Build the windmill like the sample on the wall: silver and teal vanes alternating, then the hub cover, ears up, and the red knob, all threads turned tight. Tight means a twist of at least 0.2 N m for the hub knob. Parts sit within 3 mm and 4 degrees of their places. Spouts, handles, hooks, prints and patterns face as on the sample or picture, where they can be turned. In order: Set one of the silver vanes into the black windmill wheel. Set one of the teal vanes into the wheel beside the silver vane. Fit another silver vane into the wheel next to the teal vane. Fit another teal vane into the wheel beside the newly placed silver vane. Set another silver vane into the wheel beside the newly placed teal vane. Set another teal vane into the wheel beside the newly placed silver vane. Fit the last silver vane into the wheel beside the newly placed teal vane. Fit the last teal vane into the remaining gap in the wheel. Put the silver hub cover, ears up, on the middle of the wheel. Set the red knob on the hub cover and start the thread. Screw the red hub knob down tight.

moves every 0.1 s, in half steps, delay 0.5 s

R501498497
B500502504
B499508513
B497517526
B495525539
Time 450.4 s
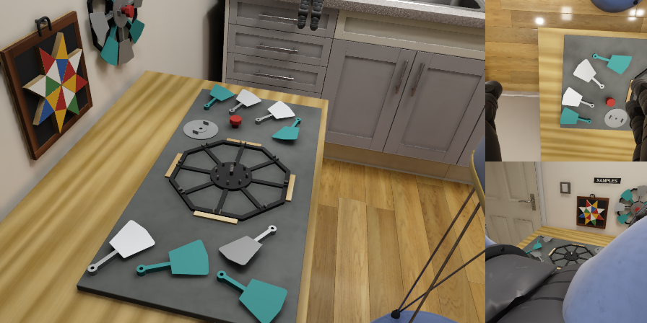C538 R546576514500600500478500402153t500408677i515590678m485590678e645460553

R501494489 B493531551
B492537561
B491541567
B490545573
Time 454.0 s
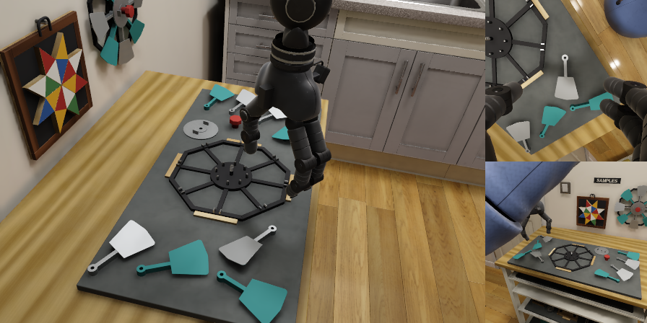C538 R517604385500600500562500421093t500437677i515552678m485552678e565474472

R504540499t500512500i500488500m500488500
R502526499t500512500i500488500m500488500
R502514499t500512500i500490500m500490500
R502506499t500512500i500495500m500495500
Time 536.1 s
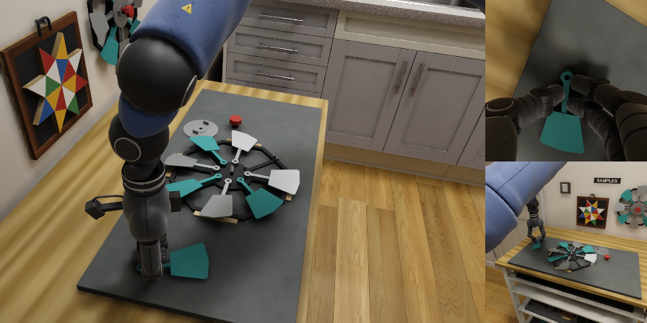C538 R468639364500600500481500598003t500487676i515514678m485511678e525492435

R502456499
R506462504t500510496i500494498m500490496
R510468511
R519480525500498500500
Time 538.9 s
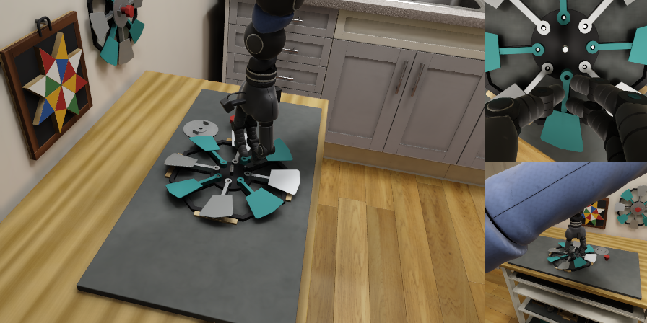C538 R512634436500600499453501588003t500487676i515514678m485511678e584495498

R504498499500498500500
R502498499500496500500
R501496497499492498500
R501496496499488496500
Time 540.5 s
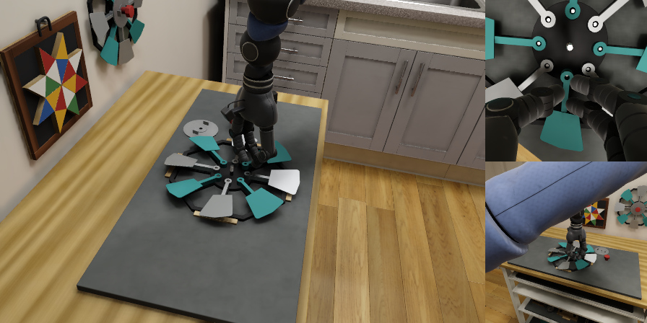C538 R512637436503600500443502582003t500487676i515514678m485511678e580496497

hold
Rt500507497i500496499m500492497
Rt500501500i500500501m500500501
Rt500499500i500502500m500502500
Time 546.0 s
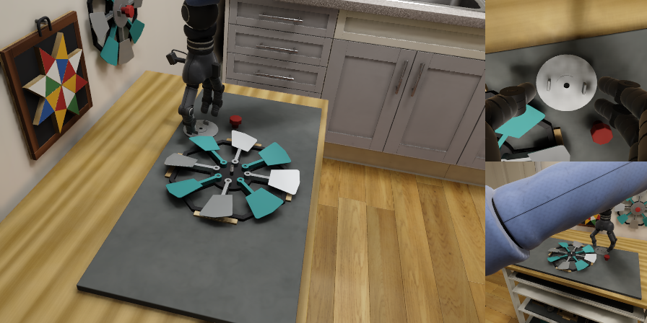C538 R479637474501600499541500591075t500451677i515548678m485548678e576508500

hold
hold
Rt500505500i500495500m500495500
hold
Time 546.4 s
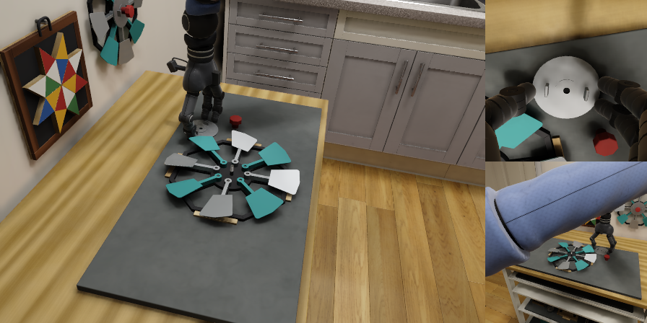C538 R479640474501600499541500591075t500451677i515548678m485548678e576510501

hold
Rt500505500i500495500m500495500
Rt500505500i500495500m500495500
Ri500495500m500495500
Rt500505500i500495500m500495500
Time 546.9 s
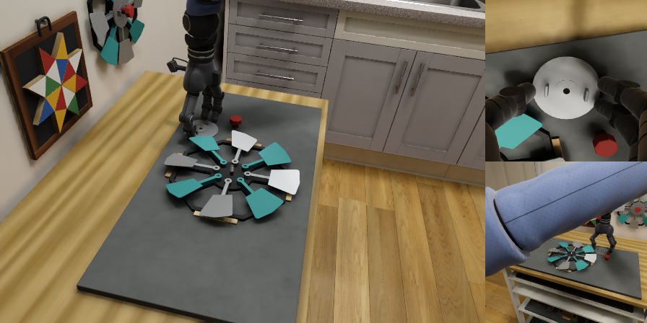C538 R479640474500600500540501592072t500452677i515546678m485546678e576510501

Ri500495500m500499500
Rt500505500i500495500
Rt500506500i500499500
hold
Rt500506499
R504500499t500506499
Ri500499500m500499500
Rt500505500
Rt500505500
Rt500505500
Rt500505500
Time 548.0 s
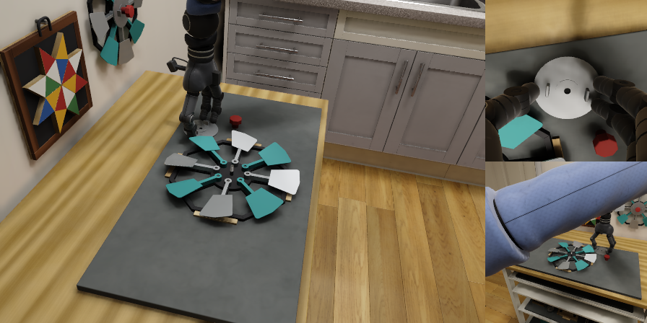C538 R479640474500600500540501592064t500456677i515542678m485544678e576510501

Rt500506500
hold
Rt500503499i500497499m500497499
Rt500508498i500493499m500494499
Rt500512496i500490498m500490498
Rt500514496i500489498
R504498499t500514497
R504492499
R504482499
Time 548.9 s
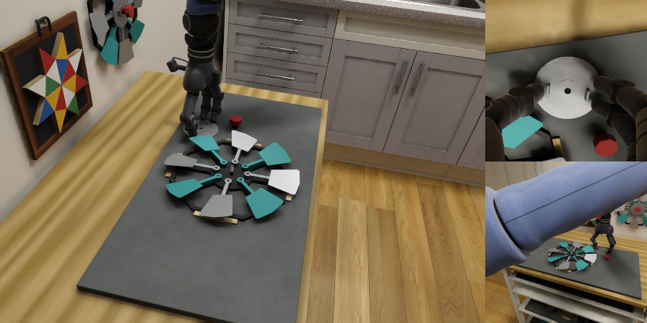C538 R479640474500600499540501592060t500461676i515542678m485544678e576510501

R503466497
R503456497
R502452499
R503458497
R504464494
R509474482500498500500
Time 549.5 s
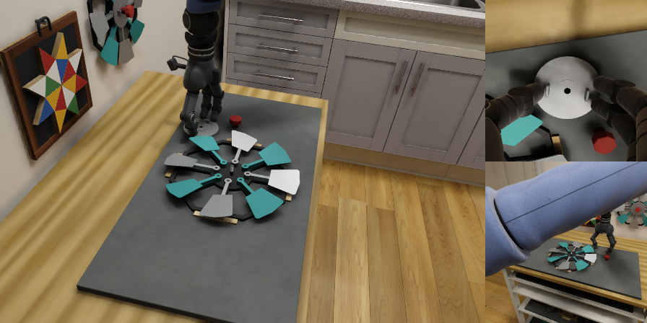C538 R479637474500600500540500592060t500461677i515542678m485544678e577508501

R517484463500494500500
R530494442499490498500e498506501
R539496424499488498500
R544498414500488500500
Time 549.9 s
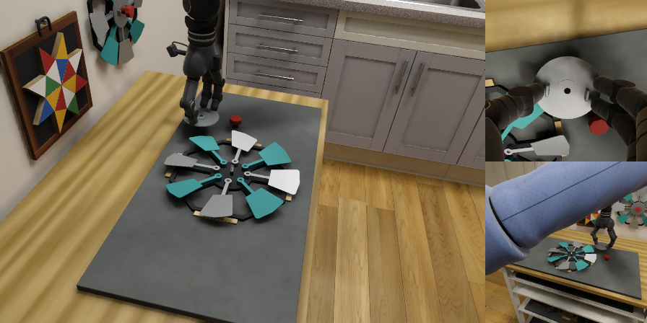C538 R479629473500600500540500592060t500461677i515542678m485544678e579503499

R545496410500486500500
R544498408500486500500
R544502408497486499500
R542504415497486499500
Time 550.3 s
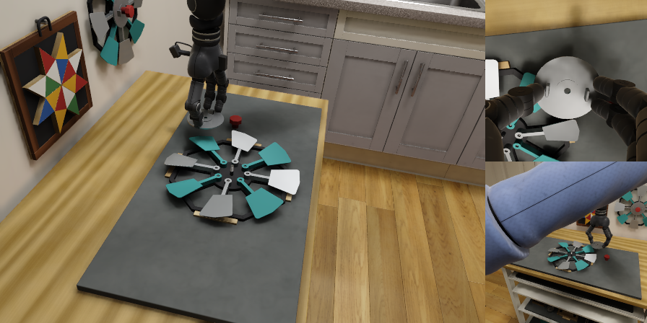C538 R484627462500600500534500594060t500461677i515542678m485544678e580501499

R538506423497488499500
R529506440497490499500
R519506460
R510504480498498501500
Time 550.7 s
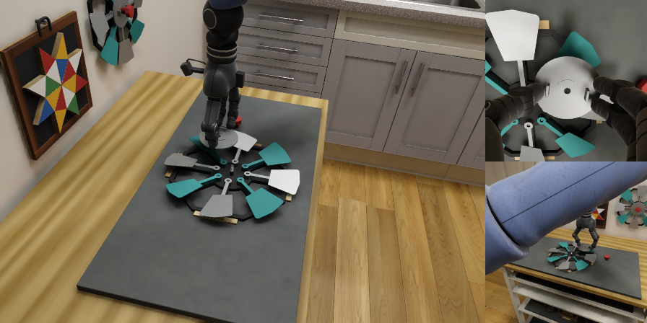C538 R494628443500600500524500597060t500461677i515542678m485544678e578500498

R504502492
hold
R502498499
hold
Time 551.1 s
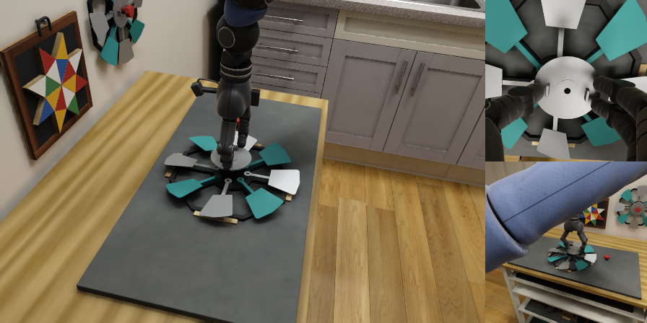C538 R500630430501600500517500598060t500461677i515542678m485544678e574499495

hold
hold
R504496499500498500500
R503496497
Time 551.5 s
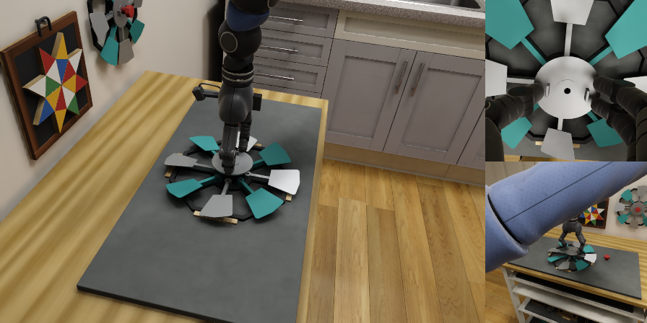C538 R500630429500600499517501599060t500461677i515542678m485544678e574500495

R503496495
R502498493500498500500
R503500495
R503502497
R503506497
R503508497
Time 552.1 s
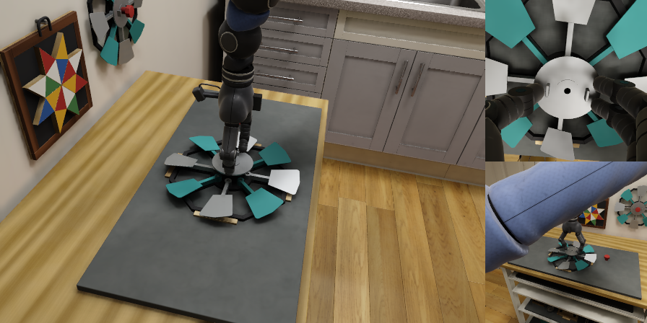C538 R500630429500600499516501599060t500461677i515542678m485544678e574500495

R504510499
R504510499
R504510499
R504508499
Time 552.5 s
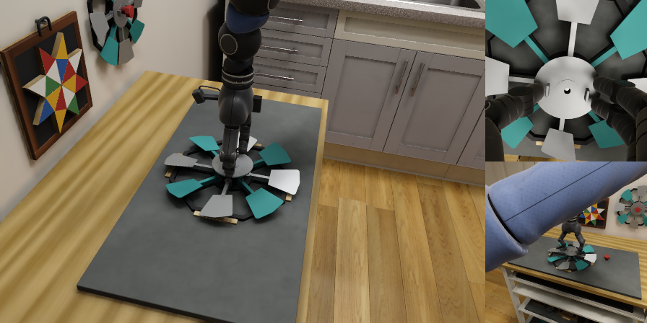C538 R500631428500600499515501599060t500461677i515542678m485544678e573500495

R502504499
hold
R504500499
hold
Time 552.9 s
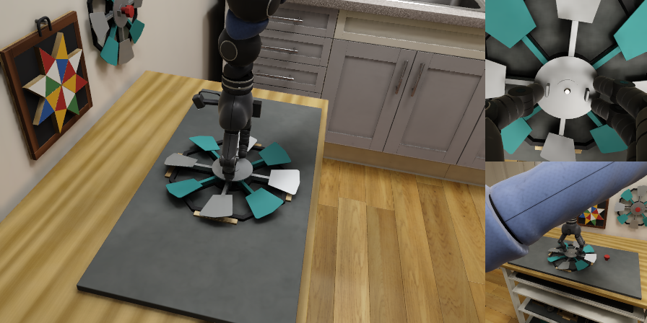C538 R500634428500600499515501599060t500461677i515542678m485544678e572502495

hold
Rt500511498i500491499m500491499
Rt500503499i500497499m500497499
Rt500493500i500504500m500503500
Rt500489500i500506500m500505500
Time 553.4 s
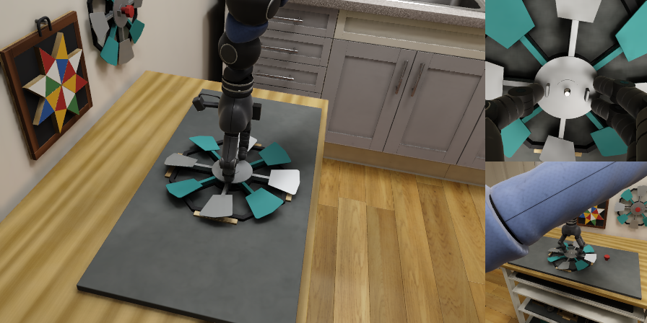C538 R500635428500600499515501599060t500461677i515542678m485544678e572502495

Rt500488500i500507500m500506500
R501498497t500489500i500504500m500503500
R501498497t500492500
Rt500497500
R502494499t500501500
R502490499t500503500
R504482499
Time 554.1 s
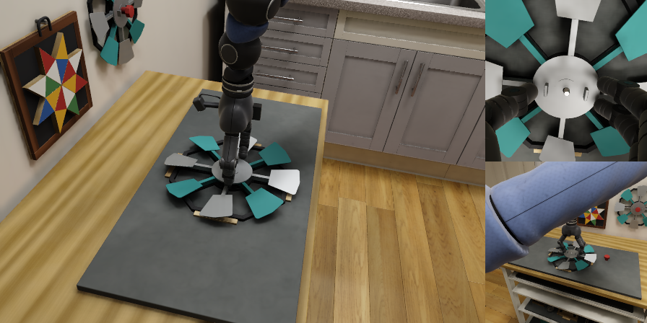C538 R500635428500600499515501599077t500450676i515548678m485549678e572503495

R504474499
R501468497
R502468499
R502474506502502499500
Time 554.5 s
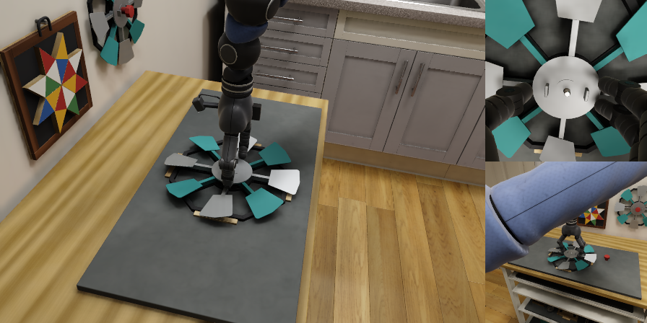C538 R500635428500600499515501599078t500448676i515549678m485549678e572502495

R503482516502506499500
R503490535500512500500
R504494559500522500500
R505496580501530502500
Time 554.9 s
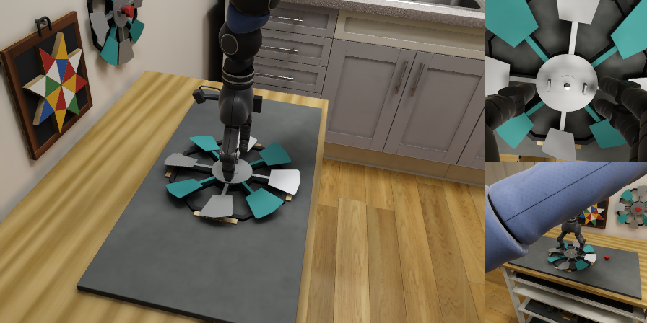C538 R500629428500600499515501599077t500449676i515549678m485549678e574499495

R504496591501534502500
R503496596502536499500
R502496598502538499500
R504496597503538501500
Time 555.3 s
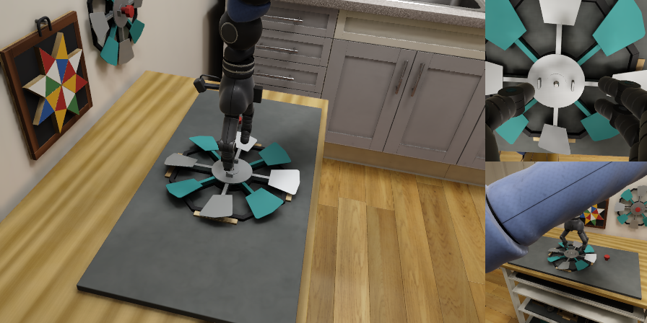C538 R500627436501600499525500597077t500449676i515549678m485549678e579500498

R504496597503536501500
R504496589502534499500
R504498578502530499500
R504498558503522501500
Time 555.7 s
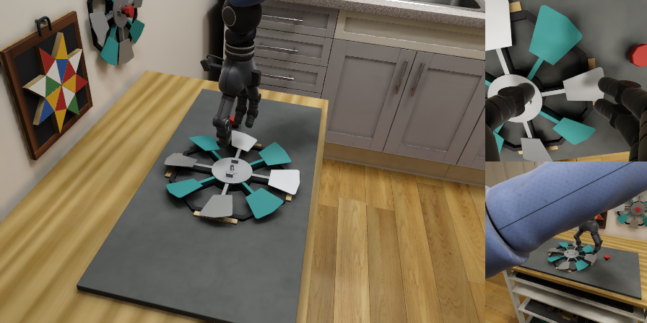C538 R500627456500600499550501587077t500449676i515549678m485549678e590501504

R503498535503514501500
R501498516
hold
hold
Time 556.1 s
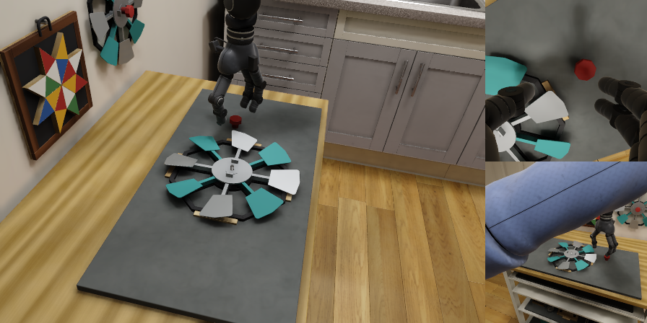C538 R501628475500600499570501572077t500449676i515549678m485549678e597498505

hold
R503498497t500509500i500492500m500492500
R503502497t500512500i500488500m500488500
R503510495t500512500i500488500m500488500
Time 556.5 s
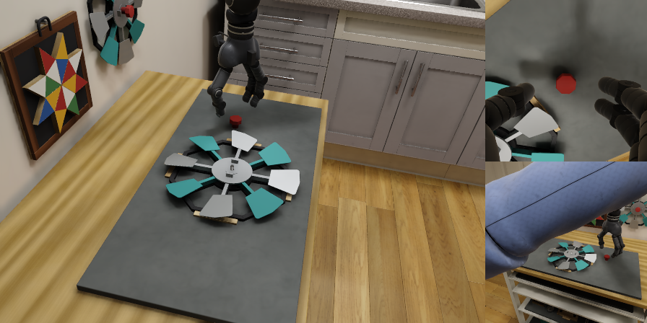C538 R501628481500600499574500567077t500449676i515549678m485549678e599498506

R502518493t500501500i500499500m500499500
R503522495t500504500i500497500m500497500
R503522497i500496500m500496500
R504522499t500505500
R504520499t500501500i500499500m500499500
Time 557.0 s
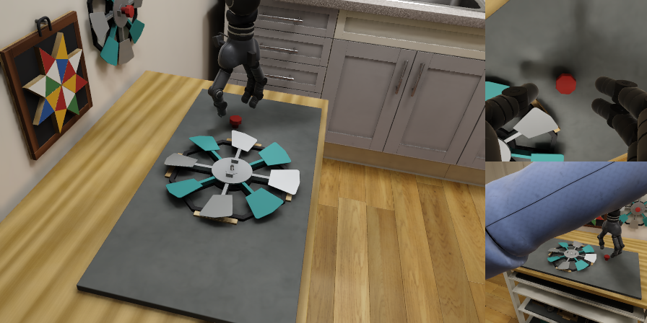C538 R501629480500600500574500567059t500459676i515540678m485540678e598499506

R502512499t500505499i500496499m500496499
R501504497t500502500i500498500m500498500
R501500497t500504500i500497500m500497500
Rt500499500i500501500m500501500
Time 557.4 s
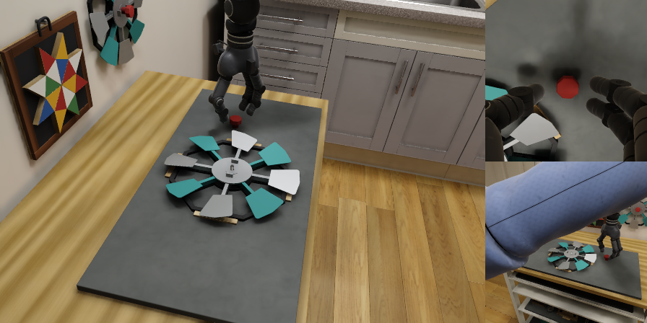C538 R501634479500600500574500567050t500463676i515536678m485535678e597502507

R502496499t500499500i500500501m500500501
Ri500500501
Rt500504500i500496500m500496500
Ri500494499m500494499
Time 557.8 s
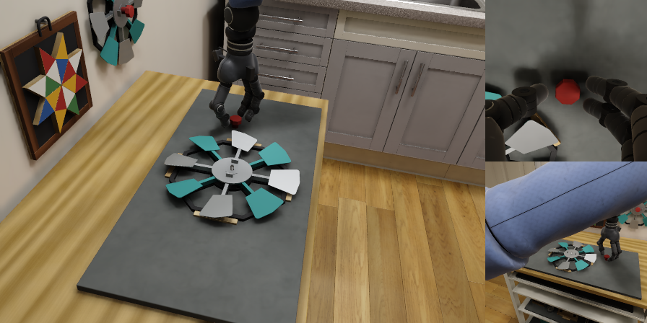C538 R501637479500600500574500567044t500467676i515533678m485532678e596503507

Rt500504500i500494499m500494499
Rt500504501i500495500m500495500
Rt500504500i500496500m500496500
Rt500504500i500496500m500496500
Rt500505500i500495500m500495500
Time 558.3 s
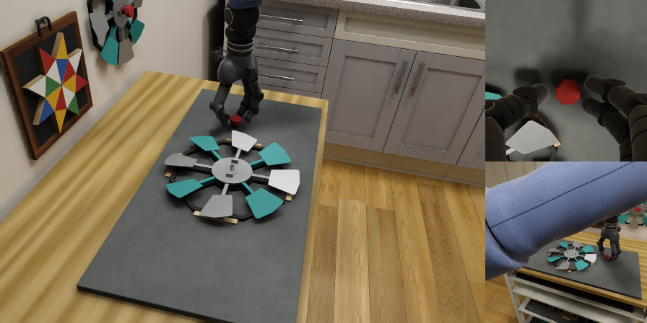C538 R501637479500600500574500567038t500469676i515530678m485530678e596503507

Rt500505500
Rt500499500i500499500m500495500
Rt500505498i500496499m500497499
Rt500511496i500492497m500493497
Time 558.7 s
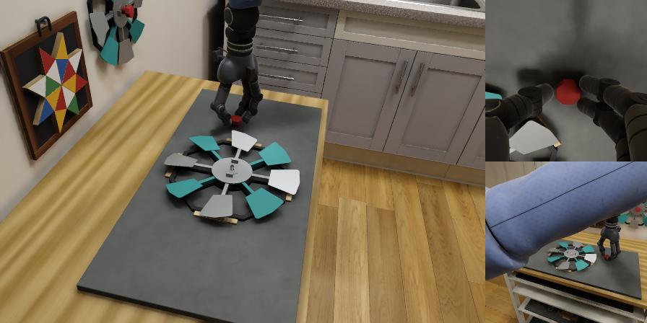C538 R501637479500600500574500567028t500474676i515524678m485524678e596503507

hold
hold
R502492499t500510497i500493498m500493498
R502484499
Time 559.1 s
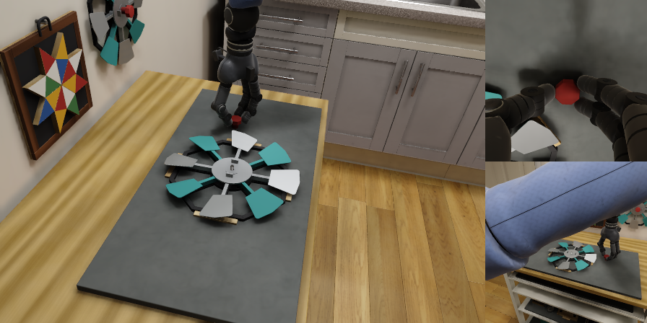C538 R501637479500600500574500567024t500475677i515522678m485521678e596503507

R502472499t500511497i500492498m500492498
R503462497t500511496
R503456497i500491497m500491497
R503456497
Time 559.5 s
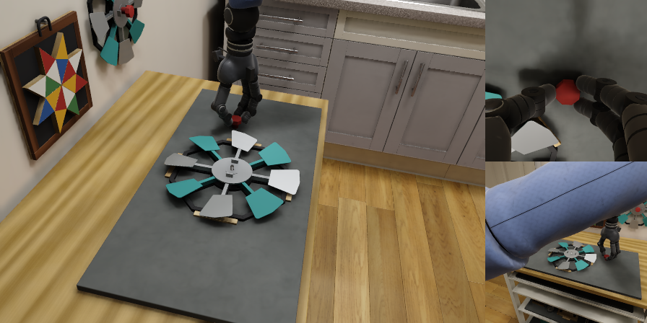C538 R501637479500600500574500567022t500477676i515521678m485521678e596503507

R501462497500498500500t500511496
R501470491500492500500
R501482477500480500500i500490497m500490497
R502490460499466498500t500512496
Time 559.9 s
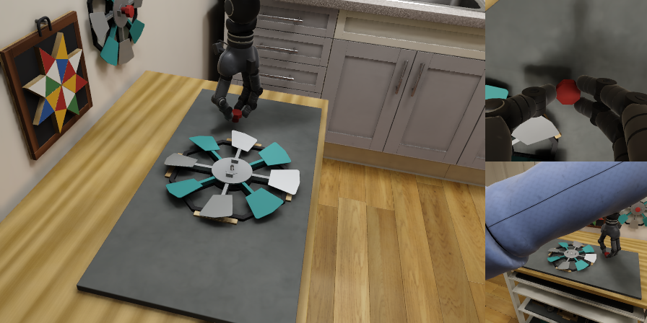C538 R501630479500600500574500567022t500478676i515522678m485521678e598499506

R502496441499448498500
R502498422500434500500t500513495i500489496m500489496
R501498413500426500500
R503498411497422499500e462504487
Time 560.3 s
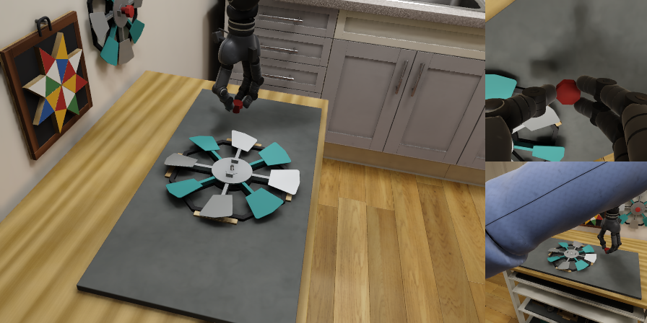C538 R501624477500600500569500572022t500478676i515522678m485521678e599496504

R502498409497420499500e460504486
R500498410498420501500
R500502410498422501500
R503504411497424499500
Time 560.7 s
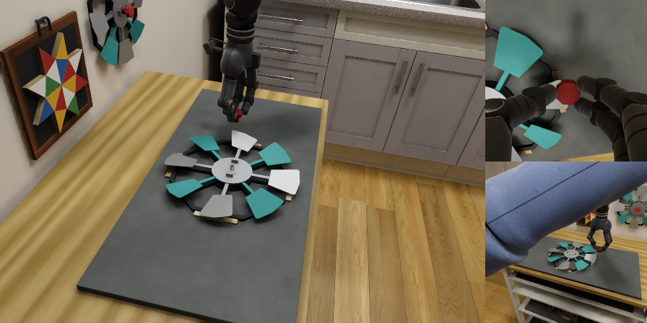C538 R500624462500600501530499596021t500478676i515521678m485521678e593494501

R503504423497434499500
R503504438498446501500
R502504460498464501500
R503504478498480501500
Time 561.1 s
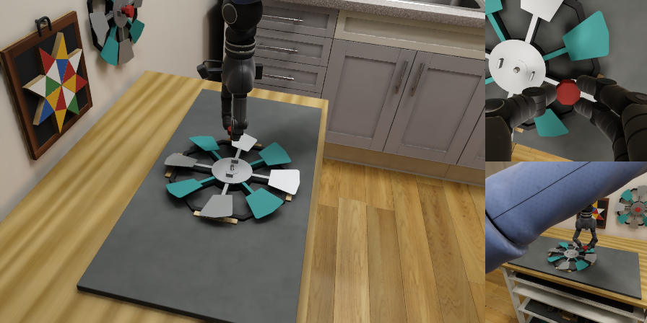C538 R500625443500600500470500596021t500478676i515521678m485521678e583492496

R501502491498492501500
R501500496
hold
hold
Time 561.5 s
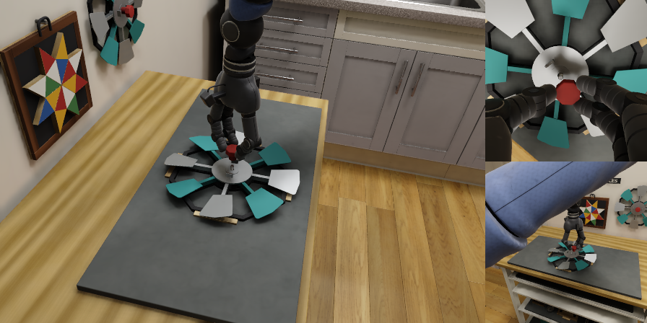C538 R500627429500600501435500576021t500478676i515521678m485521678e575490490

hold
hold
hold
R504500499
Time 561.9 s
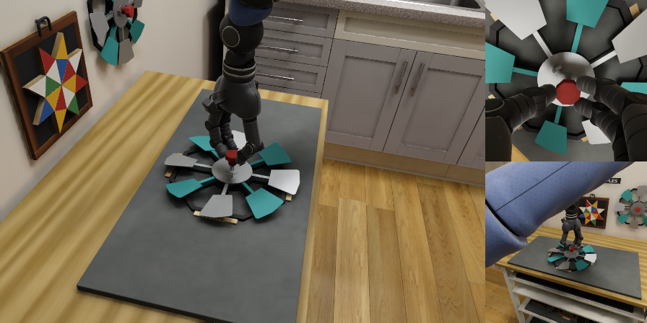C538 R500627428500600500432500573021t500478676i515521678m485521678e574490490

R505502496
R503504497
R502506499
R502506499500498500500
R504506499
R504504499
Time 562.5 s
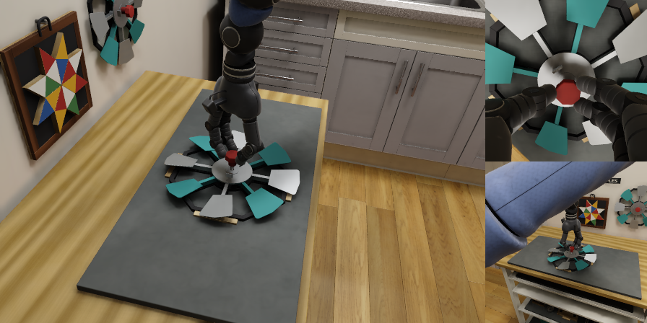C538 R500628428500600500432500573021t500478676i515521678m485521678e574490490

hold
R504502499
hold
hold
